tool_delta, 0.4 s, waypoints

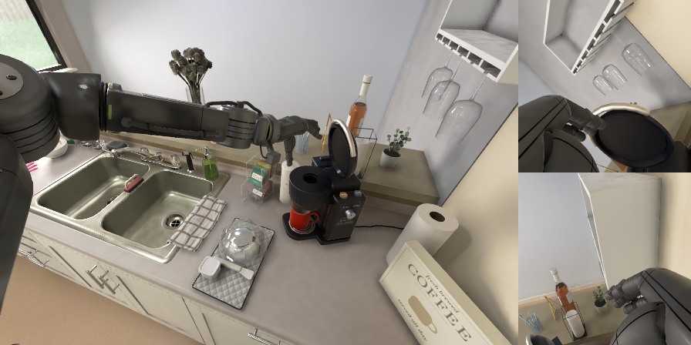R 374 -23 282, -54 68 50, 75 11 66, 81, tips 13 -10 103, 18 89 104, 3 90 105, -11 90 102, -24 88 86. L 108 296 458, 42 86 29, -72 51 -48, 81, tips 13 10 103, 18 -87 105, 3 -90 105, -11 -90 102, -24 -88 86. Camera 715, 0 63 78, 100 0 0

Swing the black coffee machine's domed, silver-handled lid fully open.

R499501500500500500500 L503513488500500500500t500500500i500497499m500499500
